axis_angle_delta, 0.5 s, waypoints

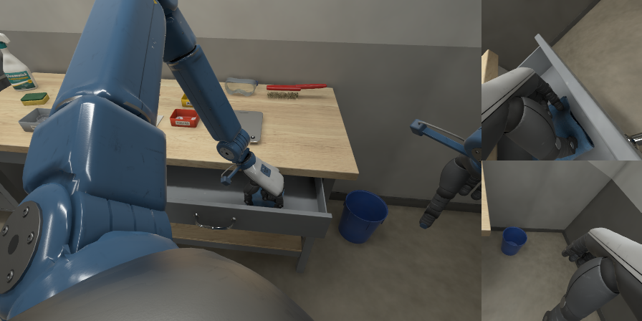R 699 83 1038, 0 0 -100, 100 0 0, 136, tips 21 -16 175, 30 148 177, 6 149 178, -18 150 173, -40 147 146. L 525 481 761, -3 10 -99, -64 76 9, 38, tips 21 -26 177, 21 -108 178, 9 -62 105, -14 -57 94, -31 -56 84. Camera 109 70 1497, 46 59 -67, 79 -62 0

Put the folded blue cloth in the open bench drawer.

right position: 0.0 0.0 0.0; rotation: -0.68 0.70 -0.22 0.1
left position: -0.1 0.2 -0.5; rotation: -0.75 -0.66 0.00 10.5; gripper: 3.9; thumb: 0.0 0.1 0.1; index: 0.0 0.0 0.0; middle: 0.0 0.1 0.0; ring: 0.0 0.0 0.0; little: 0.0 0.0 0.0
